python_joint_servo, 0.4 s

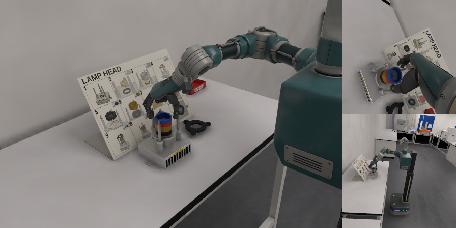R joints 92 26 -87 115 55 -78 54, 508 66 158, 13 -12 -98, 83 56 4, 65, tips 15 7 125, 24 87 126, 6 86 125, -10 41 60, -22 40 53. Torso joints 640. Base. Camera -123 687 643, 61 -63 -48, -74 -68 -4
arm.servo_j([1.598, 0.458, -1.511, 2.004, 0.965, -1.362, 0.950])
arm.gripper.move(0.065)
arm.move_thumb(0.015, 0.007, 0.125)
arm.move_index(0.024, 0.087, 0.126)
arm.move_middle(0.006, 0.086, 0.125)
arm.move_ring(-0.010, 0.041, 0.060)
arm.move_little(-0.022, 0.040, 0.053)
torso.move(0.640)
base.move(0.000, 0.000, 0.000)

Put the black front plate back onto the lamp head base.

arm.servo_j([1.649, 0.540, -1.447, 2.018, 1.084, -1.372, 0.871])
arm.gripper.move(0.092)
arm.move_thumb(0.015, -0.008, 0.125)
arm.move_index(0.024, 0.101, 0.126)
arm.move_middle(0.006, 0.101, 0.126)
arm.move_ring(-0.010, 0.040, 0.065)
arm.move_little(-0.021, 0.039, 0.057)
torso.move(0.642)
